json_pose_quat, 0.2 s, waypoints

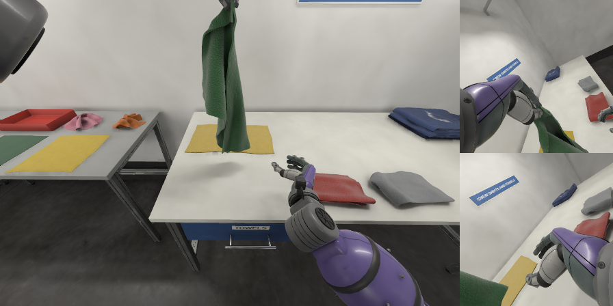R 532 -168 953, 88 40 -26, 42 -91 0, 44, tips 15 17 124, 21 76 126, 4 76 125, -12 77 121. L 630 4 1323, 14 -31 -94, -40 85 -34, 0, tips 16 -43 122, 21 -58 125, 4 -57 125, -13 -52 121. Base. Head 0 40. Camera 182 0 1288, 76 0 -65, 0 -100 0
{"right": {"position": [0.532, -0.168, 0.953], "rotation": [0.131, -0.776, -0.170, -0.593], "gripper": 0.044, "thumb": [0.015, 0.017, 0.124], "index": [0.021, 0.076, 0.126], "middle": [0.004, 0.076, 0.125], "ring": [-0.012, 0.077, 0.121]}, "left": {"position": [0.630, 0.004, 1.323], "rotation": [0.037, -0.212, 0.962, -0.169], "gripper": 0.000, "thumb": [0.016, -0.043, 0.122], "index": [0.021, -0.058, 0.125], "middle": [0.004, -0.057, 0.125], "ring": [-0.013, -0.052, 0.121]}, "base": [0.000, 0.000, 0.000], "head": [0.001, 0.701]}

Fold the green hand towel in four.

{"right": {"rotation": [0.128, -0.775, -0.175, -0.594], "thumb": [0.015, 0.018, 0.124], "index": [0.021, 0.076, 0.125], "ring": [-0.013, 0.076, 0.121]}, "left": {"thumb": [0.017, -0.055, 0.117], "index": [0.020, -0.047, 0.121], "middle": [0.004, -0.052, 0.122], "ring": [-0.013, -0.051, 0.121]}, "base": [0.000, -0.001, 0.000], "head": [0.007, 0.701]}
